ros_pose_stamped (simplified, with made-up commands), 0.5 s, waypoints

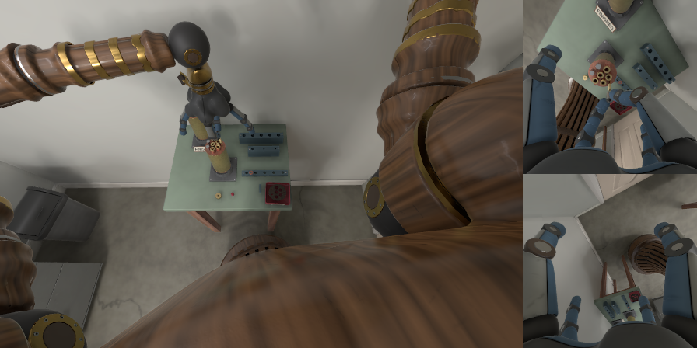R 108 -751 427, 0 0 -100, 0 100 0, 195, tips 0 -110 179, 109 0 179, 0 109 179, -109 0 179. L 532 -42 291, 0 0 -100, 93 -36 0, 6, tips 0 12 178, 116 0 177, 0 -14 178, -116 0 177. Base. Camera 93 -26 829, 39 -16 -91, -37 -93 0
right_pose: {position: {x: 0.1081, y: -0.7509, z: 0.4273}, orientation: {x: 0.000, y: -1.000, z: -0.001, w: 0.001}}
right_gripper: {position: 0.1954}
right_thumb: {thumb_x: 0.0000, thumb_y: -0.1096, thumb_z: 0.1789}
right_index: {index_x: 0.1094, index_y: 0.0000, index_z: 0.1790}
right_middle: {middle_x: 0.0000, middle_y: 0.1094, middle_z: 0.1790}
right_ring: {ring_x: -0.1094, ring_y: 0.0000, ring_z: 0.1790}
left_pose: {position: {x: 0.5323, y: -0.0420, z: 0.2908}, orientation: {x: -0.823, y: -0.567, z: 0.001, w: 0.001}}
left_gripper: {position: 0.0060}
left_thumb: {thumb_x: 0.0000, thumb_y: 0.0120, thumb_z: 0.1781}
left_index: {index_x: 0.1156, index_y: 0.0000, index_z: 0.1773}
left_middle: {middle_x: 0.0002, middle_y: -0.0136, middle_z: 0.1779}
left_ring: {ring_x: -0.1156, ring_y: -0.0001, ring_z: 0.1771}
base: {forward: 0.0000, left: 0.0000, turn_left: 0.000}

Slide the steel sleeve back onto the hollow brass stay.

right_pose: {position: {x: 0.1080, y: -0.7510, z: 0.4272}, orientation: {x: 0.000, y: -1.000, z: -0.001, w: 0.000}}
left_pose: {position: {x: 0.5352, y: -0.0412, z: 0.2741}, orientation: {x: -0.823, y: -0.567, z: 0.001, w: 0.001}}
left_gripper: {position: 0.0000}
left_thumb: {thumb_x: 0.0000, thumb_y: -0.0019, thumb_z: 0.1699}
left_index: {index_x: 0.1153, index_y: 0.0000, index_z: 0.1774}
left_middle: {middle_x: 0.0002, middle_y: 0.0060, middle_z: 0.1653}
left_ring: {ring_x: -0.1160, ring_y: -0.0001, ring_z: 0.1768}
base: {forward: 0.0000, left: 0.0001, turn_left: 0.000}
